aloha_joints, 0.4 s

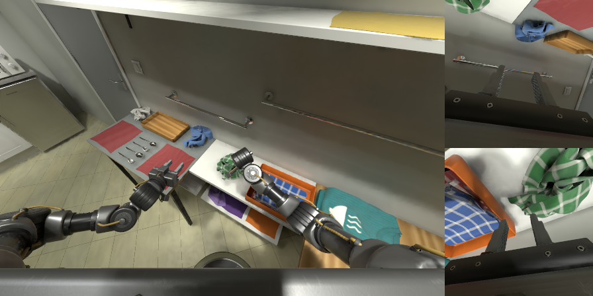R joints 28 6 -47 85 16 -96 69, 571 -128 124, 33 -22 -92, 66 75 6, 41. L joints 33 49 -88 120 47 -42 38, 530 219 234, 91 -24 -34, 26 97 0, 50. Torso joints 915. Base. Head 0 49. Camera 128 1 808, 66 0 -75, 0 -100 0
[0.580, 0.858, -1.543, 2.086, 0.825, -0.727, 0.667, 0.45, 0.494, 0.112, -0.813, 1.492, 0.285, -1.676, 1.204, 0.37, 0.915, 0.000, 0.000, 0.000, 0.000, 0.852]

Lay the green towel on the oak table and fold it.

[0.580, 0.857, -1.543, 2.087, 0.826, -0.726, 0.667, 0.45, 0.477, 0.044, -0.654, 1.399, 0.359, -1.662, 1.245, 0.40, 0.915, 0.000, 0.000, 0.000, 0.000, 0.852]
